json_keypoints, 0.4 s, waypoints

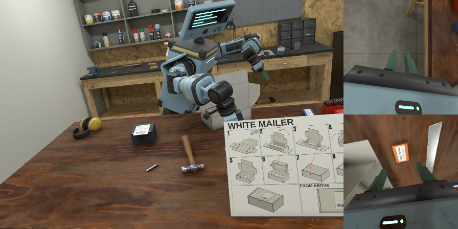R 473 -714 124, 24 11 -96, -35 94 2, 80. L 484 114 130, 53 4 -85, 8 -100 0, 22. Base. Camera 696 -1633 633, -45 82 -37, 89 42 -15
{"right": {"points": [444.0, -727.3, 239.9, 490.4, -761.1, 123.4, 455.7, -667.7, 125.0]}, "left": {"points": [420.5, 109.3, 231.7, 486.1, 93.0, 130.3, 482.8, 135.1, 130.2]}, "base": [0.0, 0.0, 0.000]}

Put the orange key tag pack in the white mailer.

{"right": {"points": [442.3, -726.2, 241.0, 489.0, -760.4, 124.7, 453.7, -667.2, 125.8]}, "left": {"points": [419.4, 109.7, 232.1, 485.1, 93.4, 130.7, 481.8, 135.5, 130.7]}, "base": [0.4, 0.0, 0.007]}
